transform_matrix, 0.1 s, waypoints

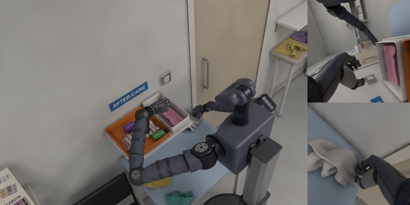R 625 -279 18, 6 1 -100, 99 14 6, 9, tips 16 38 122, 21 60 124, 4 63 124, -13 60 122, -27 62 109. L 506 131 557, 71 -50 -50, 57 82 0, 38, tips 14 -21 124, 21 -74 125, 4 -74 126, -12 -74 122, -27 -76 109. Base. Camera -460 776 1763, 60 -37 -71, -63 -77 -13
right matrix: -0.140 0.988 0.061 0.625 0.990 0.140 0.008 -0.279 0.000 0.062 -0.998 0.018; gripper: 0.009; thumb: 0.016 0.038 0.122; index: 0.021 0.060 0.124; middle: 0.004 0.063 0.124; ring: -0.013 0.060 0.122; little: -0.027 0.062 0.109
left matrix: -0.407 0.574 0.710 0.506 0.286 0.819 -0.498 0.131 -0.867 0.001 -0.498 0.557; gripper: 0.038; thumb: 0.014 -0.021 0.124; index: 0.021 -0.074 0.125; middle: 0.004 -0.074 0.126; ring: -0.012 -0.074 0.122; little: -0.027 -0.076 0.109
base: 0.000 0.000 0.000

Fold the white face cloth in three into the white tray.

right matrix: -0.140 0.988 0.066 0.625 0.990 0.140 0.009 -0.279 -0.001 0.066 -0.998 0.016; gripper: 0.003; thumb: 0.016 0.040 0.122; index: 0.021 0.058 0.124; middle: 0.004 0.061 0.124; ring: -0.013 0.057 0.122; little: -0.027 0.060 0.109
left matrix: -0.412 0.574 0.708 0.507 0.289 0.819 -0.496 0.131 -0.864 0.000 -0.503 0.557; thumb: 0.015 -0.021 0.124; middle: 0.004 -0.073 0.126; little: -0.027 -0.075 0.109
base: -0.001 0.000 0.000
